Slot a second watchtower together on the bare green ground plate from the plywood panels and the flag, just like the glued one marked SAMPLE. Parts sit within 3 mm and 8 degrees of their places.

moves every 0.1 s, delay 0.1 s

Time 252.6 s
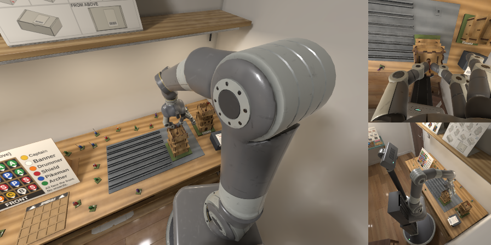C550 R488640363506600502591494542002t500487675i530595676m500512678r470595676e523525283

Ri500518489r500520488
Ri500515490r500516489
Rt500497500i500510492r500513490
Ri500511491r500509493
R500499500r500506495
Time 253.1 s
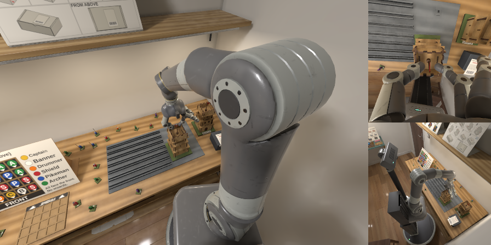C550 R488640363506600502591494542023t500476676i530616664m500522678r470618662e523525284

hold
hold
R500495500i500501499r500501499
R501487500i500501499
R503478494
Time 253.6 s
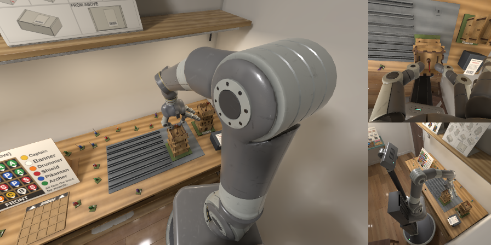C550 R488639363506600502591494542024t500476676i530624658m500523678r470624657e524525283

R506471484
R507476483
R504489491
hold
hold
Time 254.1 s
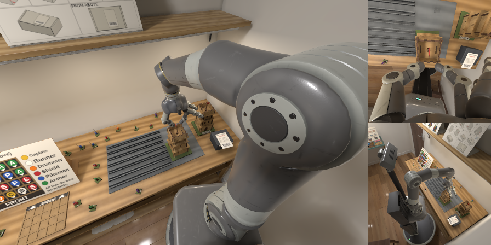C550 R490628358505600503591494542024t500476676i530624657m500523678r470625657e529523275

hold
R501499500
hold
hold
Re504500502
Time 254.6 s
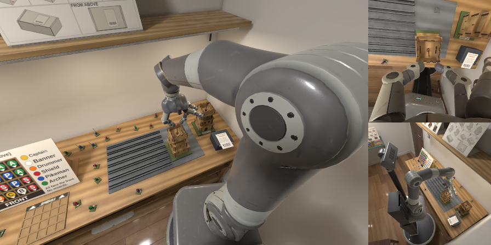C550 R490628358506600502591494542024t500476676i530624657m500523678r470625657e529523275

hold
hold
hold
hold
hold
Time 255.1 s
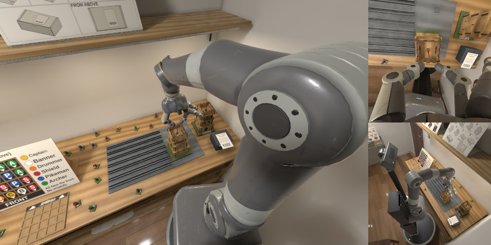C550 R490628358506600502591494542024t500476676i530624657m500523678r470625657e530523275

hold
Re504500502
hold
hold
hold
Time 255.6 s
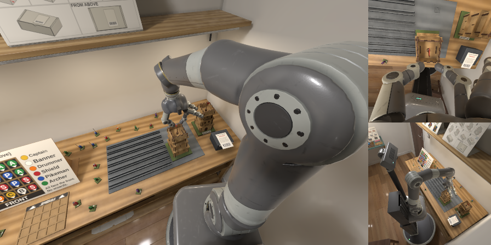C550 R490628358506600502591494542024t500476676i530624657m500523678r470625657e531523276

hold
hold
Re504500502
hold
hold
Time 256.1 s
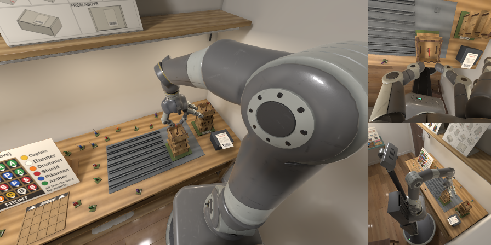C550 R490628358506600502590494542024t500476676i530624657m500523678r470625657e532523276

Re504501502
hold
Re505500503
hold
Re505500503
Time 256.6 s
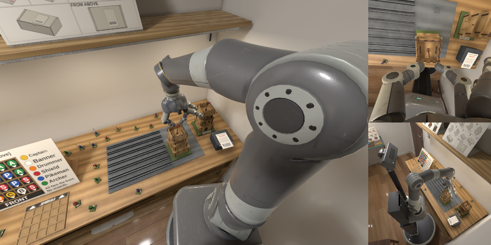C550 R490628358506600502590494542024t500476676i530624657m500523678r470625657e534523277

hold
Re508501504
hold
Re511501507
Re514502509
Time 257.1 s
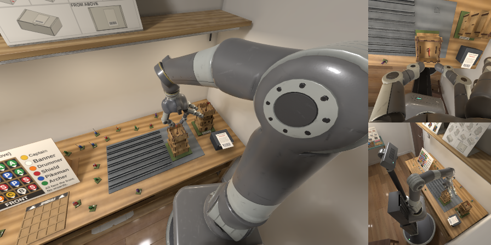C550 R490628358506600502591494542024t500476676i530624657m500523678r470625657e537523279

Re515503510
Re516503511
Re518504513
Re520505514
Re520506515
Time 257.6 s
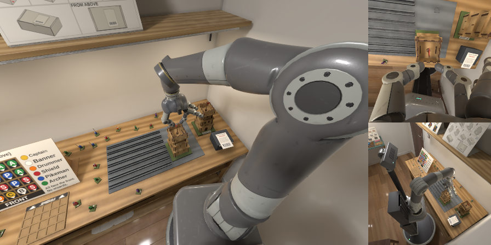C550 R490628358506600502591494542024t500476676i530624657m500523678r470625657e545525285

Re520507516
Re520509516
Re520510517
Re519510517
Re518511517
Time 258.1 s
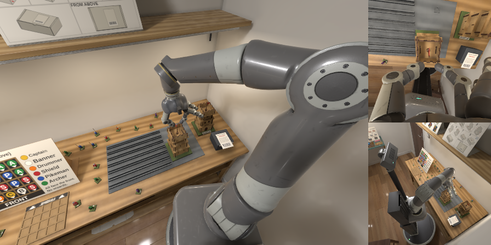C550 R490628358506600502591494542024t500476676i530624657m500523678r470625657e557529293

Rt500498500m500501500e518512518
R505500487t500492500m500508500e527513511
R514500467e539514500
R520499454e542512486
R522500450e537510478
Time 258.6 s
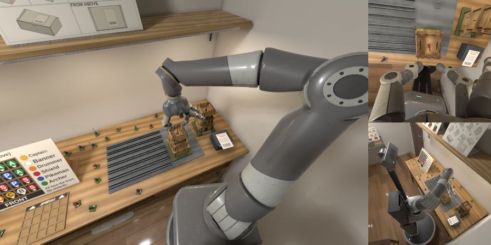C550 R493628351506600502591494542034t500470676i530625657m500528678r470625657e572536299

R520502451
R519503453
R518504458
R515505465
R510506474
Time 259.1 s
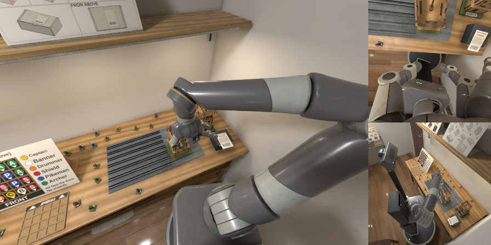C550 R503628327505600504591494542040t500468676i530624657m500531678r470625657e591543287

R507507482
R504505489
hold
hold
hold
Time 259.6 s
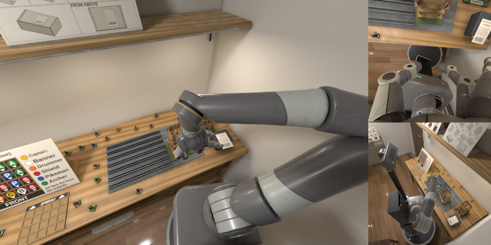C550 R508631316506600503591494542040t500468676i530625657m500531678r470625657e597546285

R500500500
hold
hold
hold
hold
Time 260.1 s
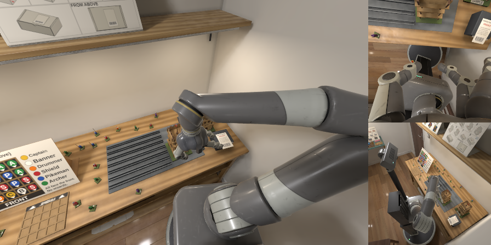C550 R508631316506600502591494542040t500468676i530624657m500531678r470625657e597546285

hold
hold
hold
hold
hold
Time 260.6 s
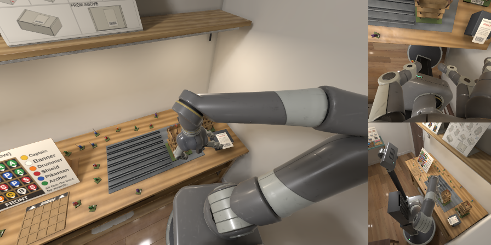C550 R508631316506600502591494542040t500468676i530625657m500531678r470625657e596546285

done
